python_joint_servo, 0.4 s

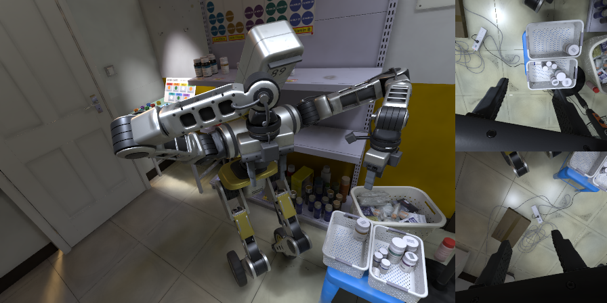R joints 139 37 -100 104 132 -100 -99, 341 -136 1112, 0 0 -100, 25 97 0, 57. L joints 124 58 -112 121 -71 88 -103, 359 227 949, 0 -1 -100, -31 95 -1, 64. Torso joints 317. Base. Camera 688 -326 1448, -81 25 -53, 38 91 -15
right.servo_j([2.423, 0.653, -1.752, 1.809, 2.309, -1.753, -1.732])
right.gripper.move(0.057)
left.servo_j([2.172, 1.020, -1.955, 2.119, -1.235, 1.529, -1.792])
left.gripper.move(0.064)
torso.move(0.317)
base.move(0.000, 0.000, 0.000)

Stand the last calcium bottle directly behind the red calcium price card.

right.servo_j([2.424, 0.652, -1.752, 1.807, 2.310, -1.755, -1.732])
left.servo_j([1.992, 1.166, -2.114, 2.096, -1.509, 1.357, -1.808])
